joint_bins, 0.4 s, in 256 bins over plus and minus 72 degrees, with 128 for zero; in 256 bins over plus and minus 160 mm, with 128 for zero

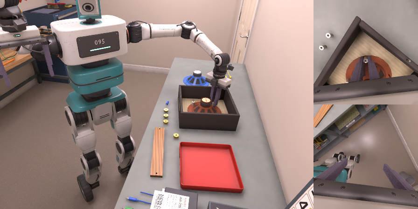R joints -1 120 35 116 -47 103 -139, 297 -325 360, 0 0 -100, 0 -100 0, 128. L joints 93 71 -109 79 -86 75 -76, 460 510 40, 0 0 -100, 99 12 0, 15. Torso joints 400. Base. Camera 1123 -366 717, -68 49 -55, 57 82 2

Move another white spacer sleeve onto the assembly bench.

128 128 128 128 128 128 128 255 135 131 132 131 127 138 129 24 128 128 128 128
